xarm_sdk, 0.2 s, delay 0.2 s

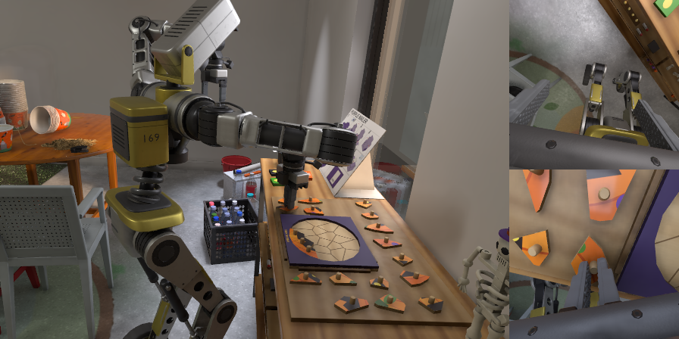R 331 -223 45, 0 0 -100, -12 -99 0, 11. L 288 184 310, 0 0 -100, 0 -100 0, 110. Base. Camera -435 -988 549, 59 73 -34, 79 -61 6
right.set_servo_cartesian([330.9, -223.3, 45.3, -179.9, -0.1, -7.0])
right.set_gripper_position(82)
left.set_servo_cartesian([287.6, 183.9, 310.0, 180.0, 0.1, 0.0])
left.set_gripper_position(850)
base.move(0.0, 0.0, 0.0)

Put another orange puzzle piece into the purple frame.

right.set_servo_cartesian([311.3, -271.8, 79.1, -179.9, -0.3, -16.0])
right.set_gripper_position(0)
left.set_servo_cartesian([287.4, 184.0, 310.0, 180.0, 0.0, 0.0])
